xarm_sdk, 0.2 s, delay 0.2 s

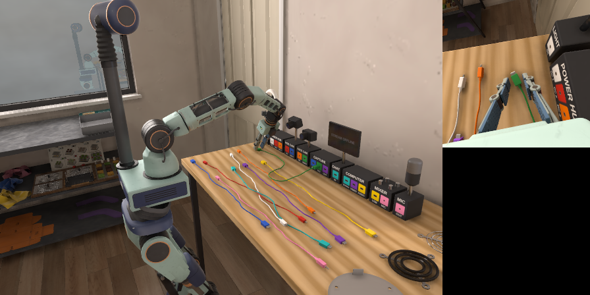R 644 299 32, -7 50 -86, 99 13 0, 35. Base. Camera -215 -1141 685, 37 85 -36, 90 -42 -6
arm.set_servo_cartesian([644.1, 298.6, 32.2, 180.0, -30.6, 97.4])
arm.set_gripper_position(215)
base.move(0.0, 0.0, 0.0)

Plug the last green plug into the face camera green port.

arm.set_servo_cartesian([643.5, 299.0, 22.2, 179.8, -30.4, 97.5])
